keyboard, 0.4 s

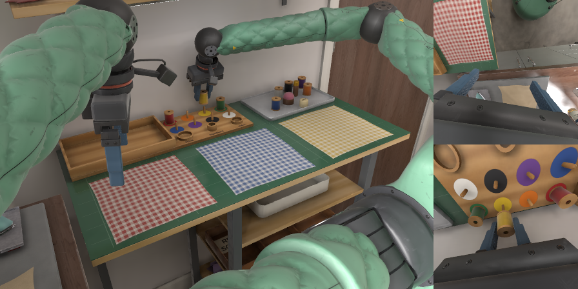R -67 497 1140, -16 94 30, -88 0 -48, 31. L -173 322 500, -8 100 -1, 17 0 -99, 110. Base. Camera 574, -2 52 85, 100 4 0

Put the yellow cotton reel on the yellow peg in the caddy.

R> d1 f3 x4
